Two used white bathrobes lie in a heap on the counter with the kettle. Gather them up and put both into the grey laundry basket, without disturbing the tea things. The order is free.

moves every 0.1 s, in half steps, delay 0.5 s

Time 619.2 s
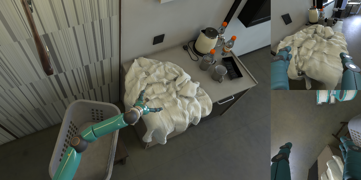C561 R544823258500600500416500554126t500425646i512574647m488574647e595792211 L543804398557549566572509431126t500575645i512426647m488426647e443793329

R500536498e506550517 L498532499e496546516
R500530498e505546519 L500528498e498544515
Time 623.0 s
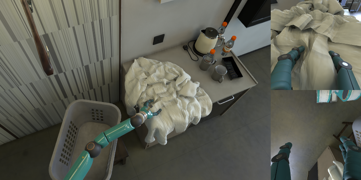C561 R544838258500600501416500554126t500425646i512574647m488574647e598815219 L554847410559547566570511430065t500540654i512464652m488451652e458826330

L502516500t500478487i500520492m500524497
Lt500479487i500520492m500524496
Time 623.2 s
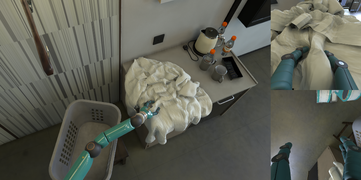C561 R544838258500600501416500554126t500425646i512574647m488574647e598815219 L554847410558547566570511430040t500523652i512476651m488457652e458826330

Li500520492m500524496
Li500520492m500524496
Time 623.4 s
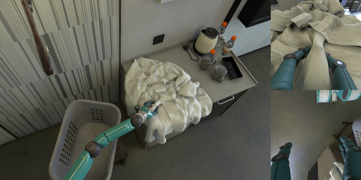C561 R544838258500600501416500554126t500425646i512574647m488574647e598815219 L554847410558547566571512430028t500516650i512481650m488460652e458826330

L501514498i500520492m500524496
L501512498
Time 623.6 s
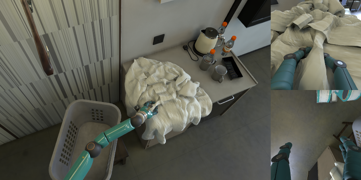C561 R544838258500600501416500554126t500425646i512574647m488574647e598815219 L554847410558547567571512430024t500513648i512483649m488462652e458826330

L501506498
L501502498i500520492m500524496
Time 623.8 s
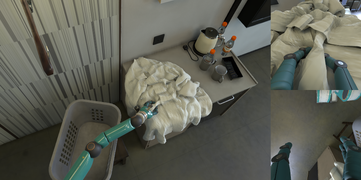C561 R544838258500600501416500554126t500425646i512574647m488574647e598815219 L554847411557547567571513430022t500512646i512483648m488463652e458826330

L501498498i500520491m500524495
L500496500m500524495
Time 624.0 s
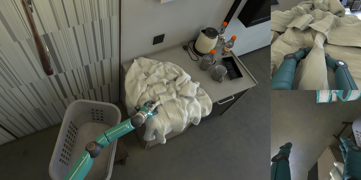C561 R544838258500600501416500554126t500425646i512574647m488574647e598815219 L554847411557547567571513430021t500512646i512484648m488464652e458826330

L500484498m500524494
L497466497m500523493
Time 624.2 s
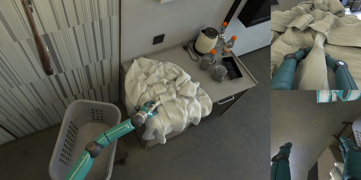C561 R544838258500600501416500554126t500425646i512574647m488574647e598815219 L554847410557547567571513430021t500512646i512484648m488464652e458826330

L494446493m500523493
L492430492i500520491m500522492
